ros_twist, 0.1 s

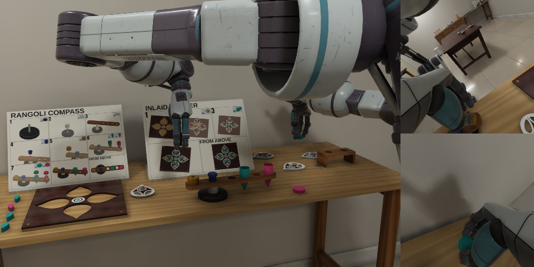R 958 -285 81, 7 4 -100, 61 -80 1, 31, tips 22 35 152, 34 86 155, 8 87 154. L 593 318 191, 1 0 -100, 100 0 1, 8, tips 21 -44 153, 34 -72 155, 9 -72 154. Base. Camera -558 494 514, 95 -20 -25, -21 -98 -2

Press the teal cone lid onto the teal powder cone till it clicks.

right_twist: {linear: {x: -0.164, y: 0.166, z: 0.053}, angular: {x: 0.06, y: -0.02, z: 0.44}}
right_gripper: {position: 0.017}
right_thumb: {thumb_x: 0.000, thumb_y: 0.000, thumb_z: 0.000}
right_index: {index_x: 0.000, index_y: 0.000, index_z: 0.000}
right_middle: {middle_x: 0.000, middle_y: 0.000, middle_z: 0.000}
left_twist: {linear: {x: -0.091, y: -0.075, z: -0.158}, angular: {x: 0.00, y: -0.04, z: -0.01}}
left_gripper: {position: 0.008}
left_thumb: {thumb_x: 0.000, thumb_y: 0.000, thumb_z: 0.000}
left_index: {index_x: 0.000, index_y: 0.000, index_z: 0.000}
left_middle: {middle_x: 0.000, middle_y: 0.000, middle_z: 0.000}
cmd_vel: {linear: {x: 0.000, y: 0.000}, angular: {z: 0.00}}
